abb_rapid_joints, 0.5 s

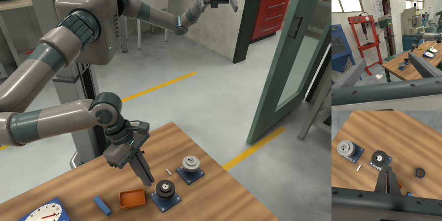R joints -46 70 54 121 -111 81 37, 427 -625 108, 40 -10 -91, -37 -93 -6, 4. L joints 54 32 -21 111 -74 62 -25, 595 54 412, 14 -99 -7, -99 -14 -2, 128. Torso joints 711. Camera 542 -1025 716, -12 76 -64, 99 16 1
T_ROB_R: MoveAbsJ [-46.0,69.9,54.3,121.5,-110.6,81.3,37.2], vmax, fine, tool0;
T_ROB_R: g_MoveTo 3.9;
T_ROB_L: MoveAbsJ [53.5,32.3,-21.4,110.7,-73.8,61.6,-25.1], vmax, fine, tool0;
T_ROB_L: g_MoveTo 128.0;
Set_torso [710.8];

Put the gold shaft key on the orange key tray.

T_ROB_R: MoveAbsJ [-44.3,79.4,43.3,106.8,-97.8,90.4,38.4], vmax, fine, tool0;
T_ROB_R: g_MoveTo 0.0;
T_ROB_L: MoveAbsJ [53.4,32.4,-21.3,110.8,-73.8,61.5,-25.1], vmax, fine, tool0;
Set_torso [711.7];
